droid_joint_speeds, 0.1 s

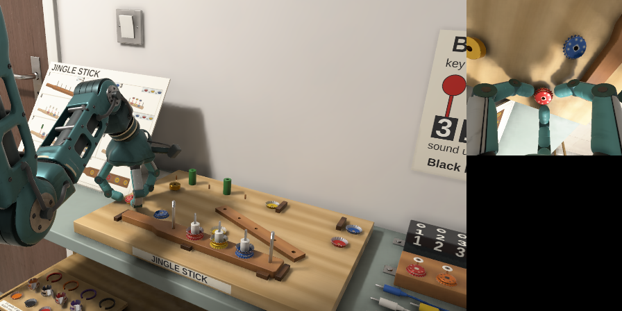R joints -20 5 116 -16 -83 -159, 438 100 31, 0 -1 -100, -100 7 0, 37, tips 0 -27 137, 23 13 136, -23 13 136. Torso joints 682. Base. Camera -133 -460 414, 82 46 -33, 50 -86 5

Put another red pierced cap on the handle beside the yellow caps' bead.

[0.00, -0.01, -0.02, 0.00, 0.03, 0.01, 0.75, 0.000, 0.000, 0.000, 0.000, 0.000, 0.000, 0.000, 0.000, 0.000, 0.000, 0.000, 0.000, 0.00]
